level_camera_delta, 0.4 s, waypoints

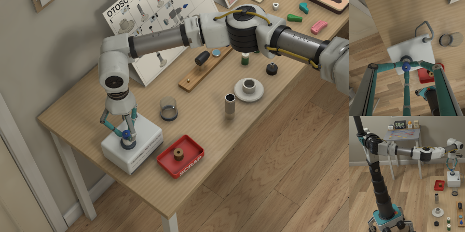R -223 1434 947, 0 100 0, 100 0 1, 20, tips 0 -18 199, 13 7 199, -13 8 200. Base. Camera 2350, -5 82 57, 100 6 0

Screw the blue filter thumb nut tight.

R501500498500616500485t500516495i480491492m521487491 B500500500
